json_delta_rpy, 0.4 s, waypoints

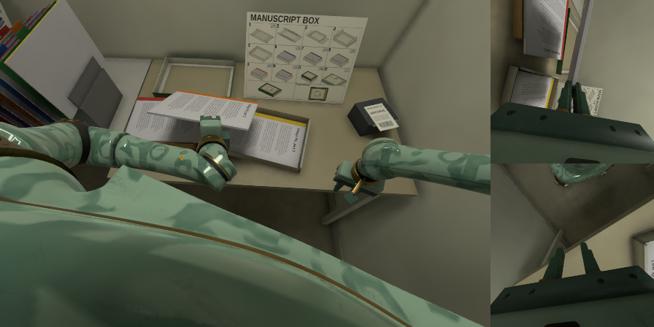R 410 -164 868, 0 -1 -100, 3 100 -1, 32. L 383 268 1010, 74 54 -40, 43 9 90, 6. Base. Camera 89 26 1477, 41 18 -89, 41 -91 0

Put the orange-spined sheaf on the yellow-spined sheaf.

{"right": {"position": {"x": 0.1, "y": -0.2, "z": -0.1}}, "left": {"position": {"x": 58.2, "y": -147.4, "z": -31.8}, "rotation": {"roll": 0.0, "pitch": -0.6, "yaw": -2.6}, "grip": 0.00}}
